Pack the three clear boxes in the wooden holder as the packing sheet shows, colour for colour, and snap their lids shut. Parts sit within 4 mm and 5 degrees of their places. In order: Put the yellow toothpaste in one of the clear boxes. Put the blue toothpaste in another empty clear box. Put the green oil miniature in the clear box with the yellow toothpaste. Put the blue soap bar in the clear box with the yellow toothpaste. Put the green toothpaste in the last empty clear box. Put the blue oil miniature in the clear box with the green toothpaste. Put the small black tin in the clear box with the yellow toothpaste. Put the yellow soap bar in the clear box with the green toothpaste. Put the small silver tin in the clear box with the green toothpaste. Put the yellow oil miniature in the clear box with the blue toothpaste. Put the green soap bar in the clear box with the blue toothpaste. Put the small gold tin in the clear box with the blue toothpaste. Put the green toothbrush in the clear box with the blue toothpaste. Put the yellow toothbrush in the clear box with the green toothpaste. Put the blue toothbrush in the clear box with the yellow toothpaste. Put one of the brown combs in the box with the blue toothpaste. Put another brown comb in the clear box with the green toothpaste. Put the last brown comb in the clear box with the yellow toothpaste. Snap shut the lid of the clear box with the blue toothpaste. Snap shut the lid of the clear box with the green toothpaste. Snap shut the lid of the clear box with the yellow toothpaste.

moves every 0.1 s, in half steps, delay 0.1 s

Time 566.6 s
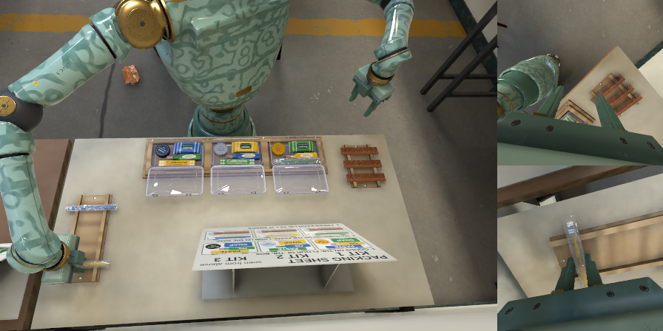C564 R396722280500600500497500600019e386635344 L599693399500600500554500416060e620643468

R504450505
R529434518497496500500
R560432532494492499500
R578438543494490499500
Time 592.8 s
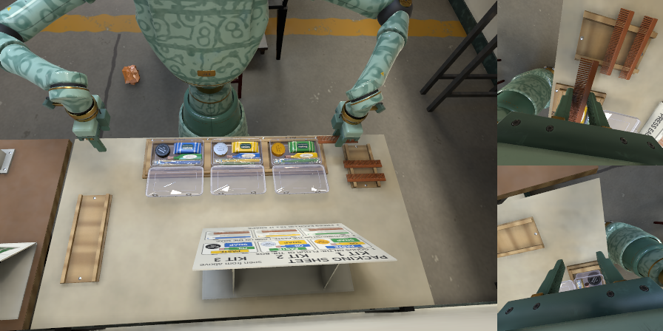C564 R406694362500600501496499600060e350645407 L576705375500600500505500400027e609639438

L388508498
L405510497
L426508499
L450506501
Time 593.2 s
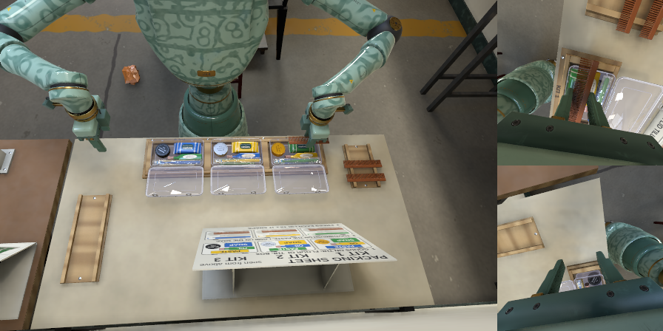C564 R406694362500600501496499600060e350645407 L557707374500600500504500400027e605646430

L471502502
L488500501
hold
L500500500
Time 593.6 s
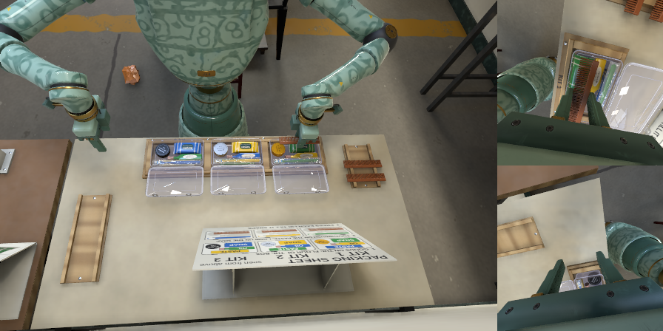C564 R406694362500600501496499600060e350645407 L551708374500600500504500400027e602649426

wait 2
L503516498499500498500
L506532495
L505538496
L502536499
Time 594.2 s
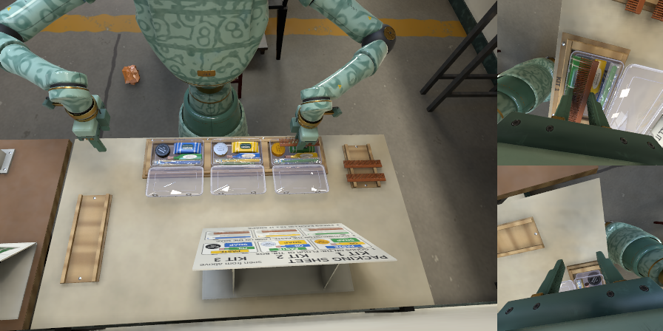C564 R406694362500600501496499600060e350645407 L552712374501600500504500400027e601652426

L500524500497498500500
L498510501497498500510
L498502501500500500504
L501496502
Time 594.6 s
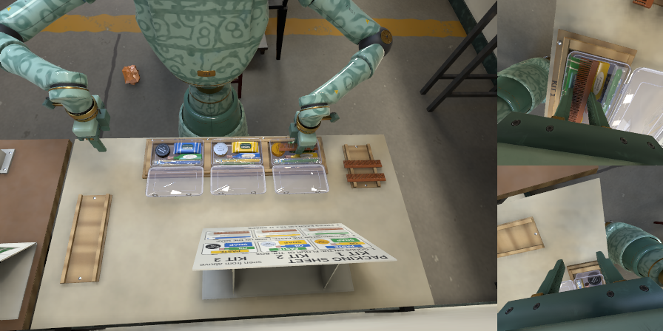C564 R406694362500600501496499600060e350645407 L552717374501600499505499400037e600653426

L501482502
L500470497
L501478474
L502492453
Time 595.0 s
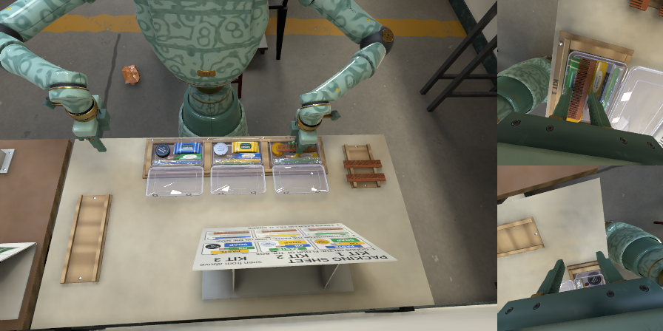C564 R406694362500600501496499600060e350645407 L552713373501600499505499400031e600652425

L500498464
L500498487
hold
L498500501498500501469
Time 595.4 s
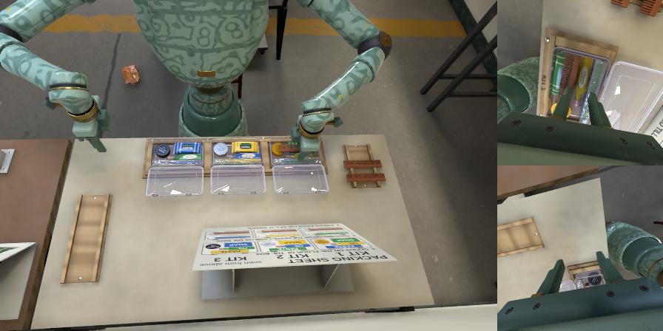C564 R406694362500600501496499600060e350645407 L553713367501600500505500400031e599653422

hold
hold
L501498502
L501500502
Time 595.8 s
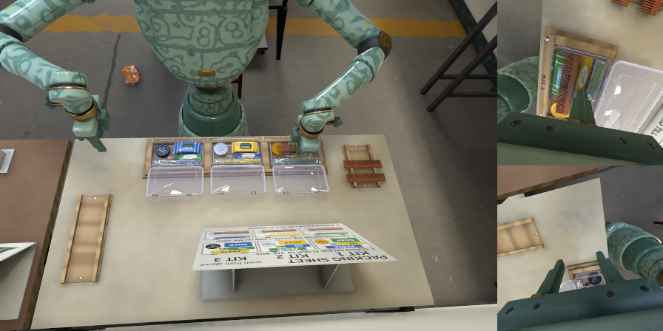C564 R406694362500600501496499600060e350645407 L552713367500600499505499400000e599653422

L500514500
L500528503
L500522510
L501506517
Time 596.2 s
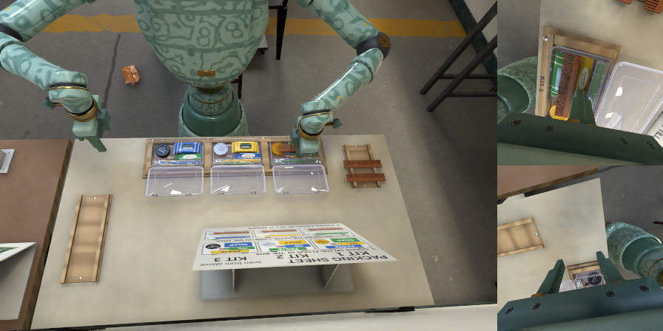C564 R406694362500600501496499600060e350645407 L552716367500600500505500400000e598654423

L499498516
hold
L500494500
L501488494
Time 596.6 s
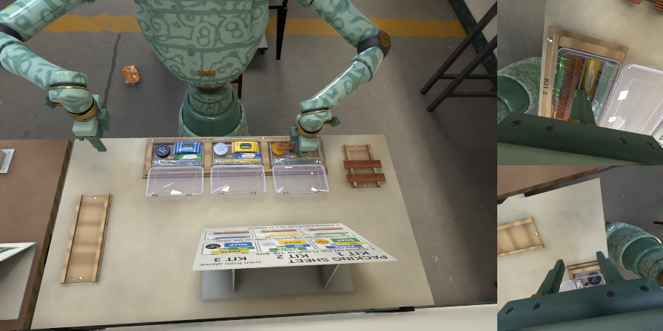C564 R406694362500600501496499600060e350645407 L552716370500600499505499400000e599654424

L501488494
hold
hold
hold
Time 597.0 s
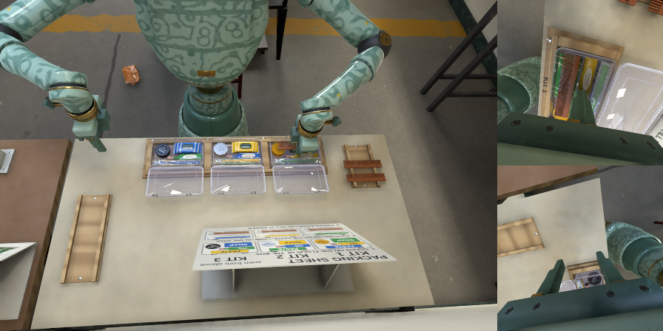C564 R406694362500600501496499600060e350645407 L552715369500600499505499400000e599653423

L498482504
L502464506
L540460500
L585466493
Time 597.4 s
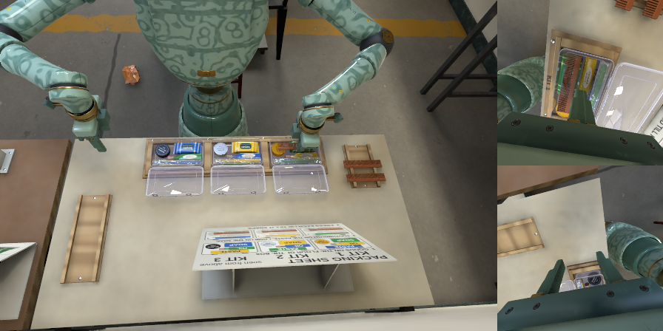C564 R406694362500600501496499600060e350645407 L555709369500600499505499400000e601650425

L610474489
L613482486501500502539
L613492486
L611500488
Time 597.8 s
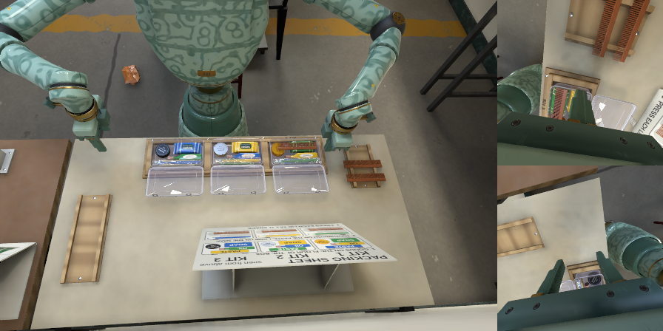C564 R406694362500600501496499600060e350645407 L579705366499600500505500400027e607642432

L611506488
L609510487
L590510489
L565510493
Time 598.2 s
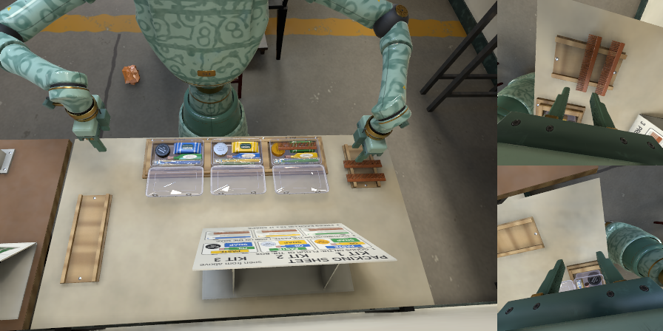C564 R406694362500600501496499600060e350645407 L599707364499600500505500400039e608641434

L542506496
L523504497
L509500498
hold
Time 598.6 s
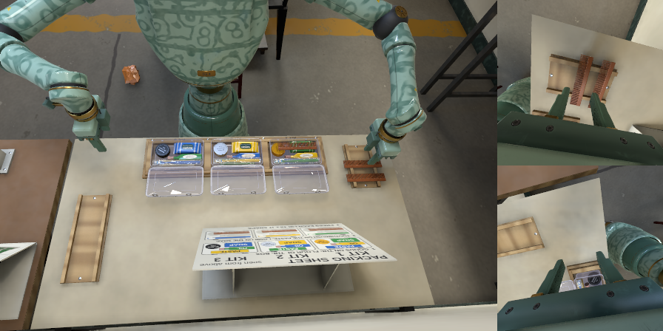C564 R406694362500600501496499600060e350645407 L607708362499600500505500400039e607642434

hold
hold
hold
L501524502
L501548502500502500500
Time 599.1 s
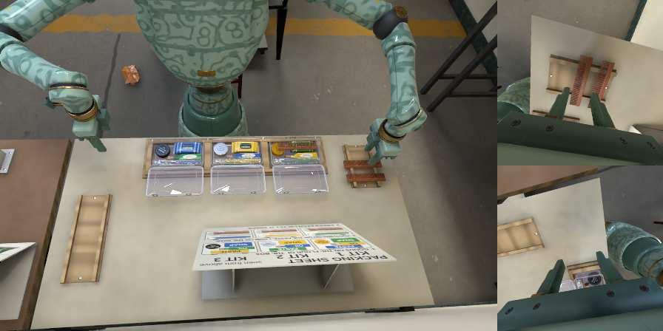C564 R406694362500600501496499600060e350645407 L607708362500600500505500400039e607642434

L501560502
L501556502
L498542501
L500524503
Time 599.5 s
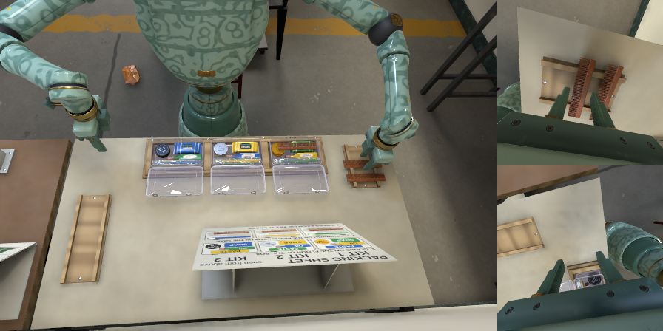C564 R406694362500600501496499600060e350645407 L607721363499600500504500400039e605647432

L500510500499500498500
hold
L500500500
hold
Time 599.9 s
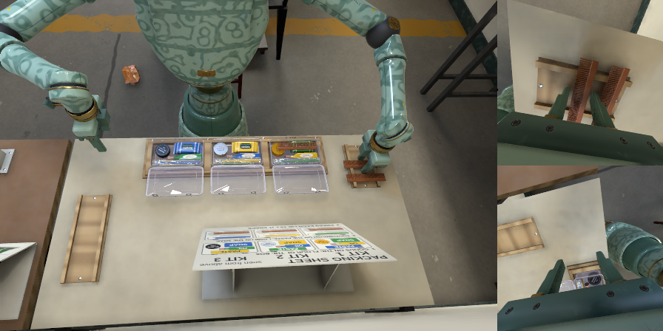C564 R406694362500600501496499600060e350645407 L607723363500600500504500400039e605648432

L501500502500500500478
hold
hold
L498498501
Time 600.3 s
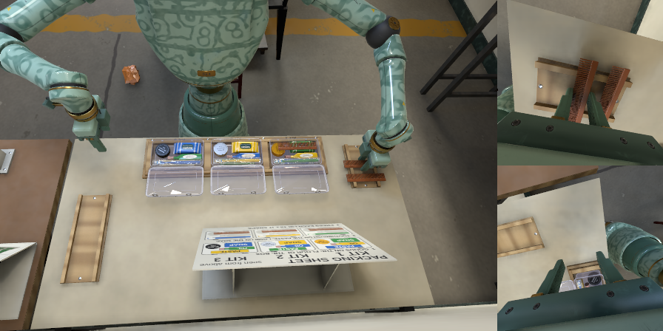C564 R406694362500600501496499600060e350645407 L607723363500600500504500400027e605648432

hold
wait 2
L500476500
L494452502
L461440505
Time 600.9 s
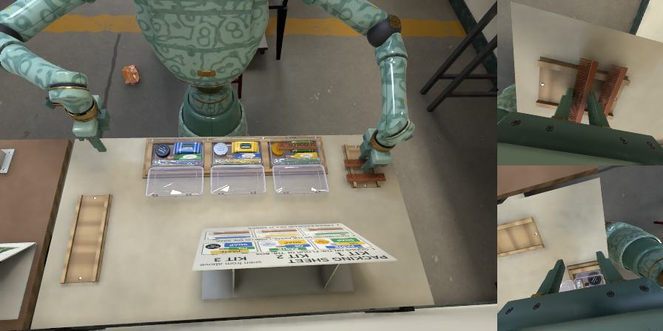C564 R406694362500600501496499600060e350645407 L607718363500600500504500400027e606646433

L425440507
L400448508
L392458510
L387472511
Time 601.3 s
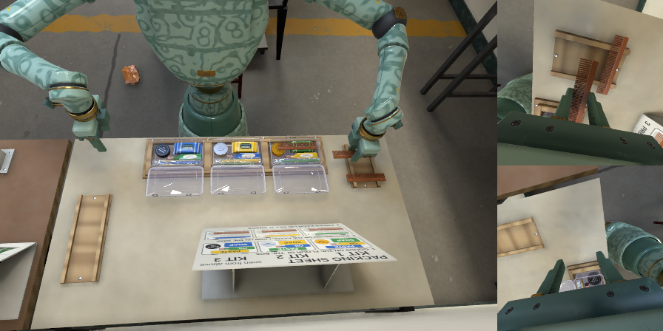C564 R406694362500600501496499600060e350645407 L588707364501600499504499400027e607642434

L387484511
L385492510
L383498512
L385500510
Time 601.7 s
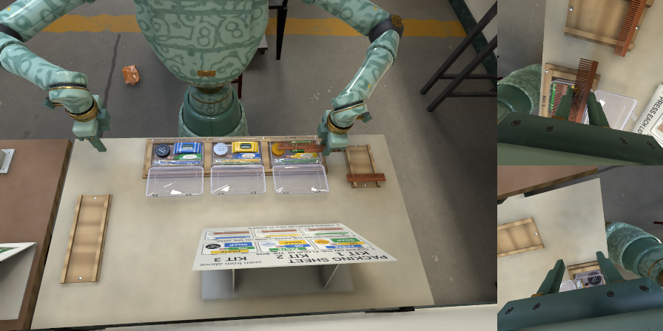C564 R406694362500600501496499600060e350645407 L564705367501600500504500400027e604646427

L385500510
L385500510
L385498510
L385500510
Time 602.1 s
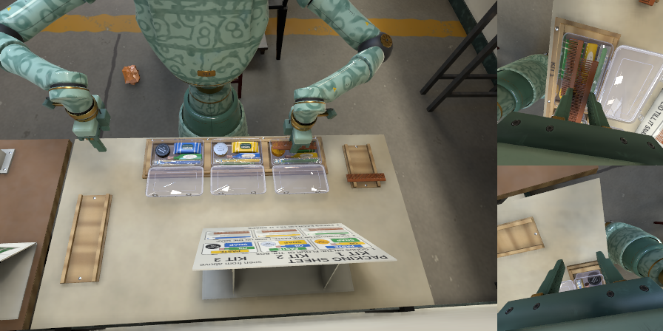C564 R406694362500600501496499600060e350645407 L540705369500600500504500400027e595652415

L386504512
L387506511
L392508510
L408508508
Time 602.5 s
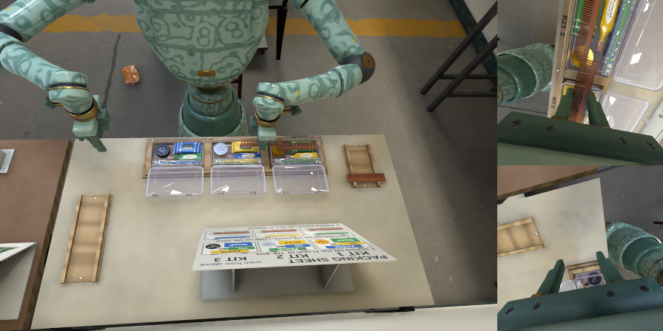C564 R406694362499600501496499600060e350645407 L516706371500600500504500400027e581657401

L430506508
L455504507
L475502504
L488500501
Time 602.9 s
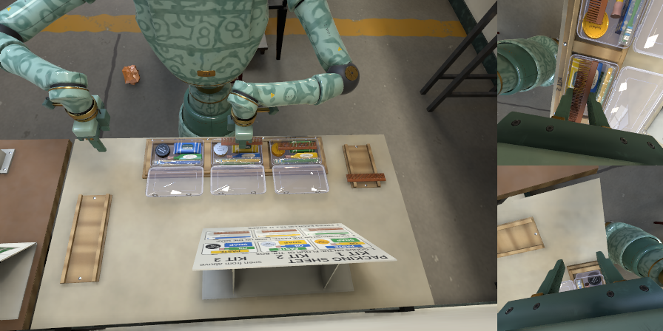C564 R406694362500600501496499600060e350645407 L505708372500600500504500400027e572658396

hold
hold
L501500502
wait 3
L500516500500498497500
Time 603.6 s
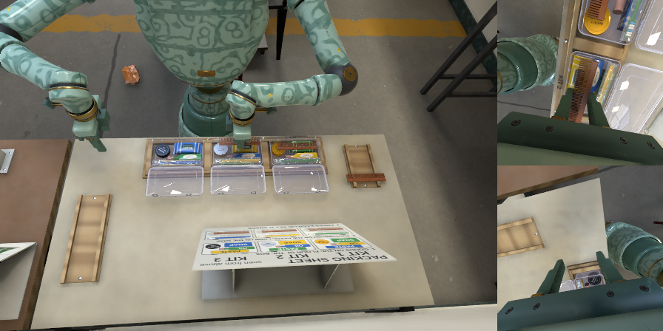C564 R406694362500600501496499600060e350645407 L504708372500600500504500400027e572658396

L502532499e493524513
L503538500e493530518
L501536502
L501526502
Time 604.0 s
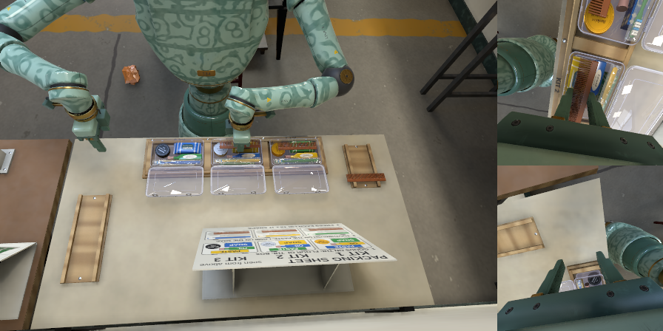C564 R406694362500600501496499600060e350645407 L505714372501600500505500400027e571664399

L500510500498500501510
L500502500500500500504
L500496500
L500484500
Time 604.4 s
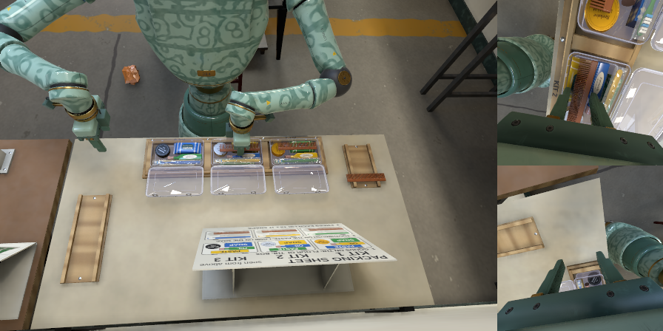C564 R406694362500600501496499600060e350645407 L504717372501600500505500400031e570664399

L500472497
L500478477
L502490456
L500498464
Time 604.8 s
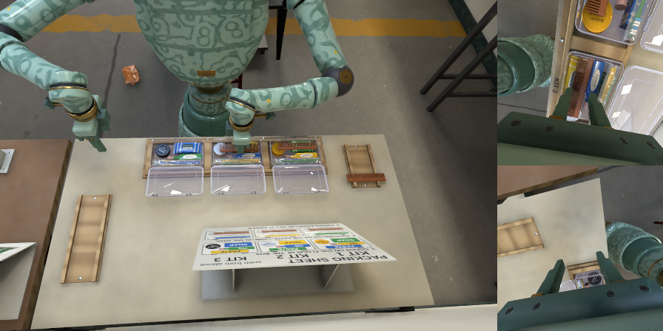C564 R406694362500600501496499600060e350645407 L505713369501600500505500400031e570661397

hold
hold
L501498502498500501469
L500500500
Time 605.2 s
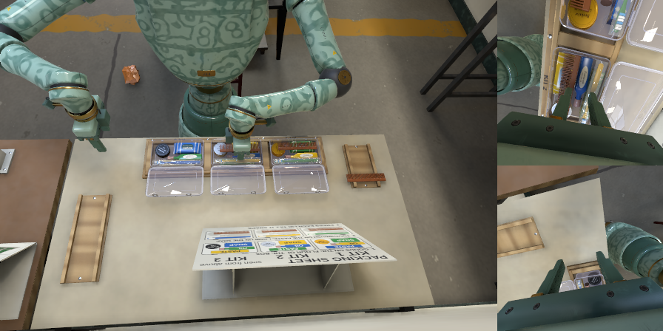C564 R406694362500600501496499600060e350645407 L505713365501600500505500400029e569661396

hold
hold
hold
L501514502
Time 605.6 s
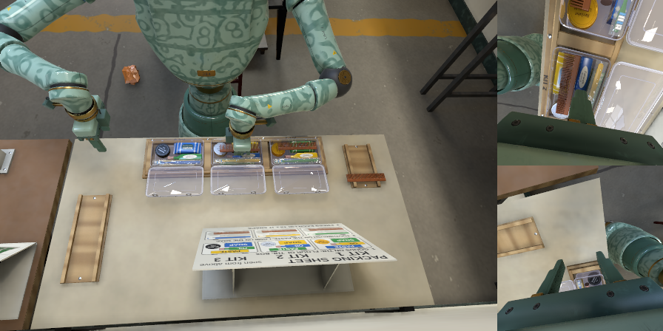C564 R406694362500600501496499600060e350645407 L505713365501600500505500400000e569661396

L500528503
L500522510
L499506518
L499498516
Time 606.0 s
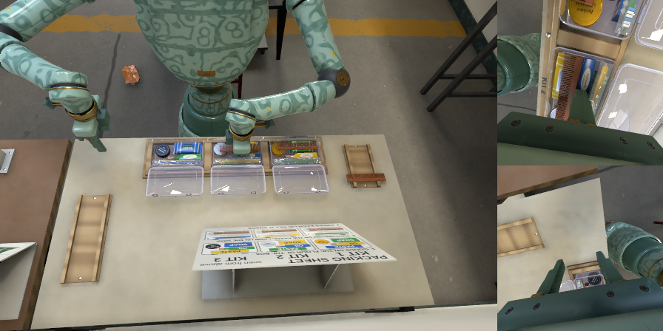C564 R406694362500600501496499600060e350645407 L505717367501600500505500400000e569664398

hold
L500494500
L501488494
L499488496
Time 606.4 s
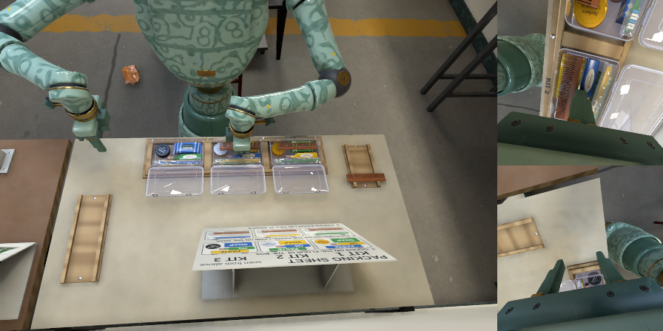C564 R406694362500600501496499600060e350645407 L505716367501600500505500400000e570663398

hold
hold
hold
L501480502
L507462500
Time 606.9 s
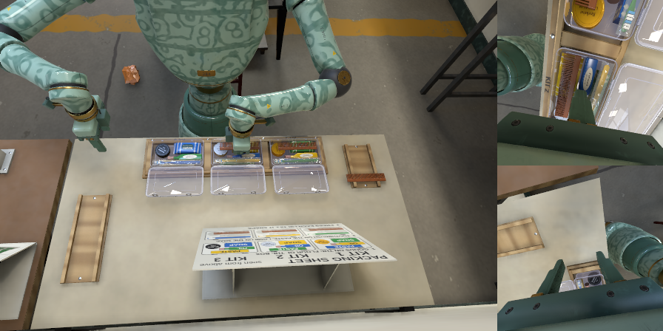C564 R406694362500600501496499600060e350645407 L504715367501600500505500400000e570662397

L545460493e537478509
L586470487501500502500
L609478484
L612482482500500500539
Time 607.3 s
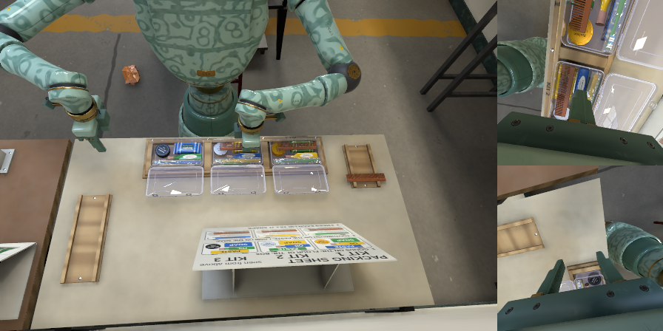C564 R406694362500600501496499600060e350645407 L516707365500600500505500400000e581656402

L612490482
L612494482
L614498481
L612500482
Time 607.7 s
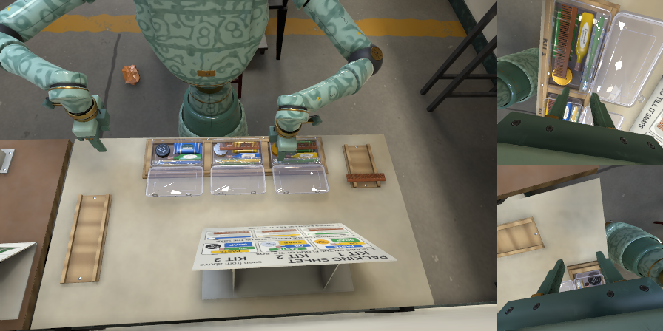C564 R406694362500600501496499600060e350645407 L537705362500600500505500400039e591653410

L612500482e534488544
L612498482
L613498484
L612500482
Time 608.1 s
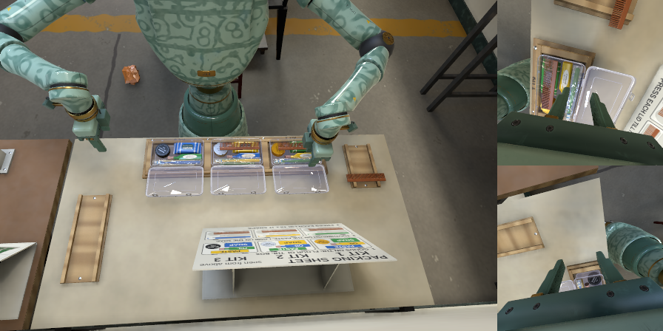C564 R406694362500600501496499600060e350645407 L565705357500600500505500400039e600648421

L612502482
L611504483
L611506483
L608510483
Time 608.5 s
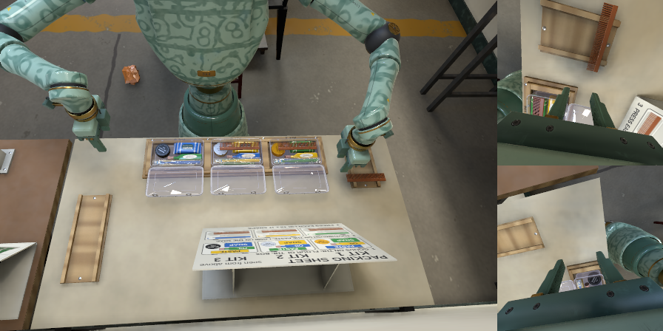C564 R406694362500600501496499600060e350645407 L589706353500600500505500400039e602646424

L587510486
L563508490
L540506492
L522502496
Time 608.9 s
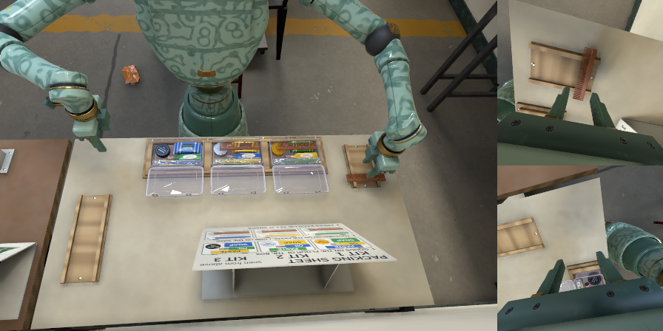C564 R406694362500600501496499600060e350645407 L606708350500600500505500400039e601647422

L509500498
hold
hold
hold
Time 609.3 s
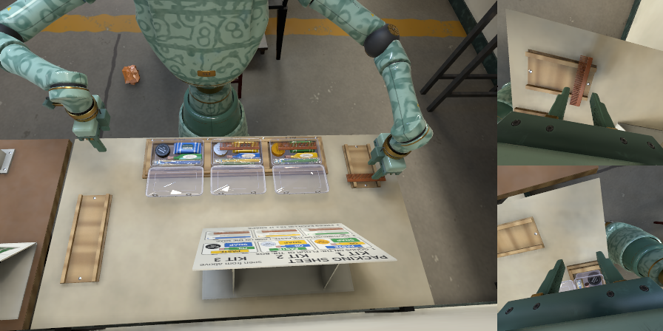C564 R406694362500600501496499600060e350645407 L608708350500600500505500400039e601647422

hold
L500524500
L501548502
L501560502
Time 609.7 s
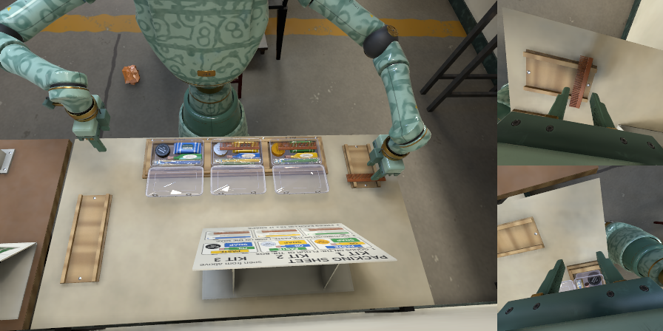C564 R406694362500600501496499600060e350645407 L608713350500600500505500400039e600649421

L501554502
L498540501
L500524500
L500512500
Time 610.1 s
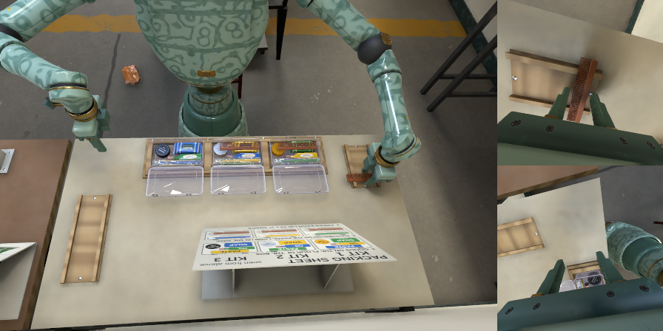C564 R406694362500600501496499600060e350645407 L608722350500600500505500400039e598653420

hold
hold
hold
L500500500500500500478
hold
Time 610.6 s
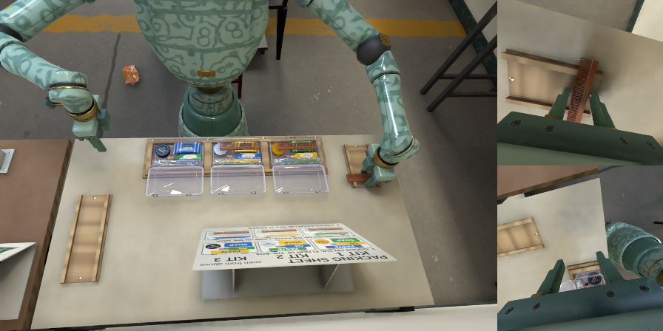C564 R406694362500600501496499600060e350645407 L608723350500600500505500400035e597653420

hold
hold
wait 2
L501476502
L494452502
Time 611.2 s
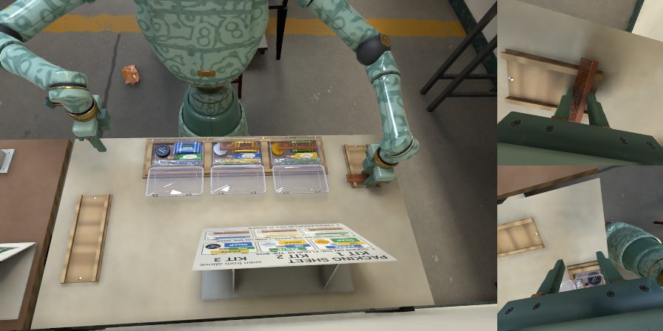C564 R406694362500600501496499600060e350645407 L608721350501600500505500400027e598652420

L459438506
L423438511
L403448514
L394458513
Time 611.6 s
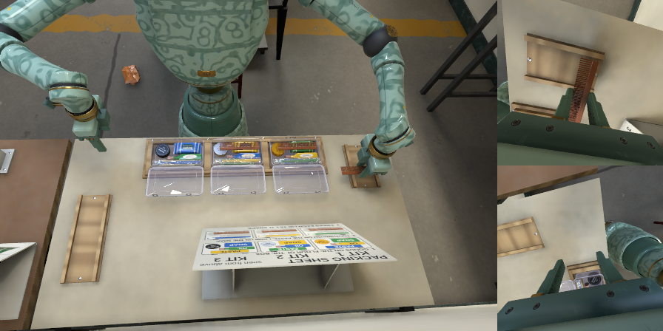C564 R406694362500600501496499600060e350645407 L595709352501600499505499400027e602648424

L388474515
L385484515
L383492514
L385498515
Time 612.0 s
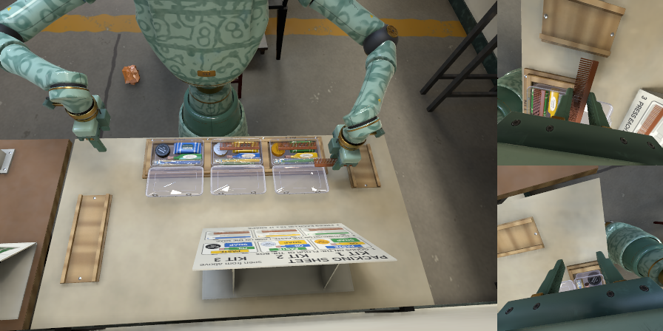C564 R406694362500600501496499600060e350645407 L571705355501600500505499400027e600648421

L384500516
L385498515
L385500515
L385500515
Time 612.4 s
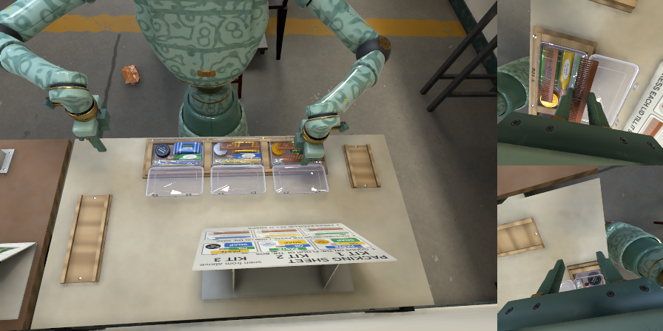C564 R406694362500600501496499600060e350645407 L550705358501600500505500400027e596651415

L384500516
L385498515
L388498515
L388498515e431516450
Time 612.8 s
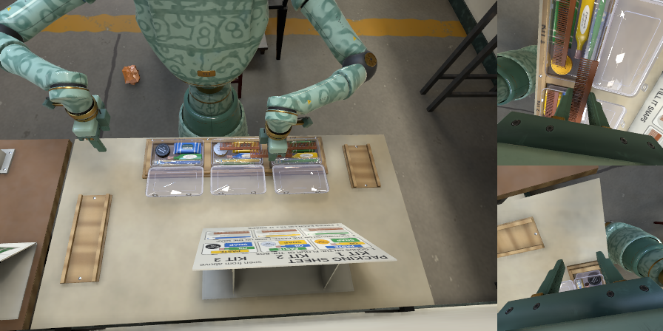C564 R406694362500600501496499600060e350645407 L522705361501600500505500400027e582655401

L385498515e422516451
L387500516
L387500516
L387498516
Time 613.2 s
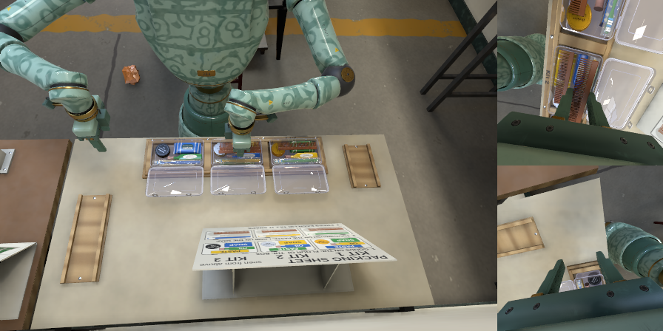C564 R406694362500600501496499600060e350645407 L501705364501600500505500400027e569657393

L387500514
L385502515e401508475
L388504515e398512485
L391508516
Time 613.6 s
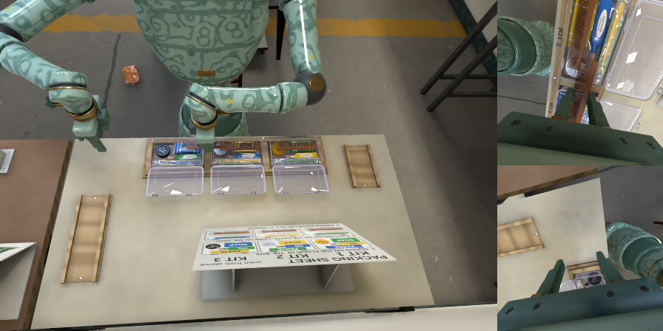C564 R406694362500600501496499600060e350645407 L474706368501600500505500400027e543658385

L409508512
L432508509
L458506507
L476502505
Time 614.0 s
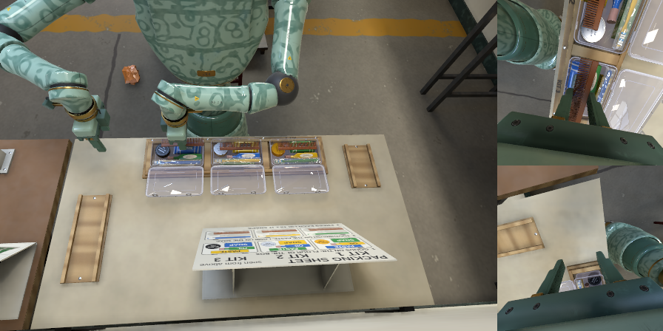C564 R406694362500600501496499600060e350645407 L458708370501600500505500400027e528658385

L491500502
L497500500
L500500500
hold
hold
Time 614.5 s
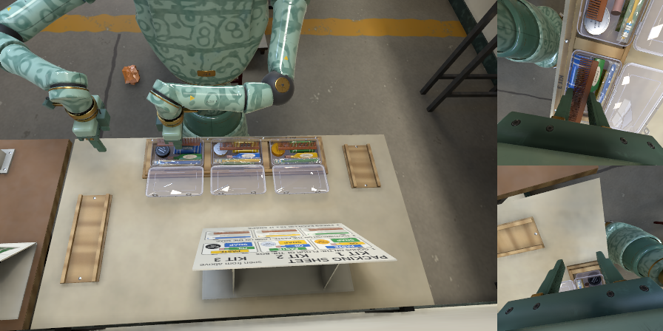C564 R406694362500600501496499600060e350645407 L457708370500600500505500400027e527658385

hold
L504516499
L506532498499502498500
L504540499
L502536499
